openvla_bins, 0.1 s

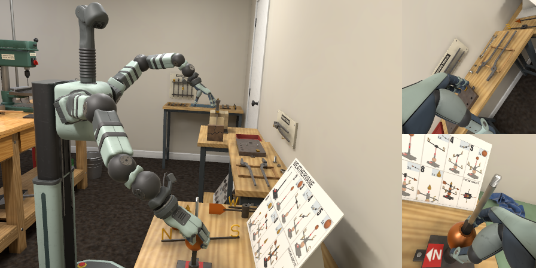R -16 276 838, 16 79 59, 85 20 -49, 45, tips 13 8 104, 20 66 105, 5 66 105, -9 36 47. L 15 -150 1680, -6 97 23, -98 -10 18, 81, tips 13 10 103, 18 -89 104, 3 -89 105, -11 -90 102. Base. Camera 582, 5 -97 -23

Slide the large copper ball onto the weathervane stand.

127 137 130 128 128 128 97 128 128 128 128 128 128 128 128 128 128 128 128 128 128 128 128 128 128 255 128 128 128 128 128 128 128 128 128 128 128 128 128 128 128
